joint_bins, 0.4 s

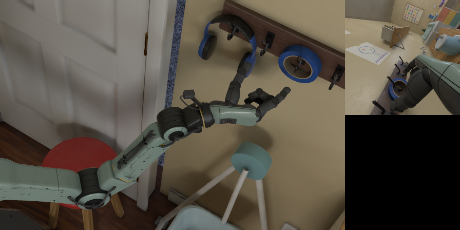R joints -45 52 95 0 -46 101, 622 601 1192, 11 96 27, 99 -10 -4, 66, tips 19 -2 149, 19 114 150, 8 52 89, -13 48 80. Torso joints 352. Camera 800 -314 2243, -24 53 -81, 85 52 8

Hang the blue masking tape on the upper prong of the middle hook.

134 124 141 136 119 124 182 128 123 127 128 134 126 128 128 128 128 128 128 128
